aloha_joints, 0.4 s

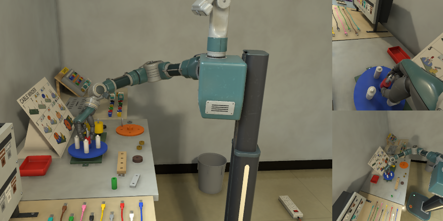R joints 76 37 -90 82 103 -45 -9, 582 -14 899, -23 20 -95, 64 76 1, 11, tips 14 28 124, 15 64 125, 7 45 63, -10 43 56, -22 42 51. Torso joints 709. Base. Camera 134 1171 1456, 8 -94 -32, -99 -10 3
[1.321, 0.647, -1.567, 1.439, 1.794, -0.780, -0.159, 0.12, 0.014, 0.028, 0.124, 0.015, 0.064, 0.125, 0.007, 0.045, 0.063, -0.010, 0.043, 0.056, -0.022, 0.042, 0.051, 0.709, 0.000, 0.000, 0.000]

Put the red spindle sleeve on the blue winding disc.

[1.320, 0.647, -1.567, 1.440, 1.794, -0.780, -0.159, 0.21, 0.014, 0.022, 0.124, 0.015, 0.071, 0.125, 0.007, 0.043, 0.068, -0.010, 0.042, 0.060, -0.022, 0.041, 0.054, 0.709, 0.000, 0.000, 0.000]
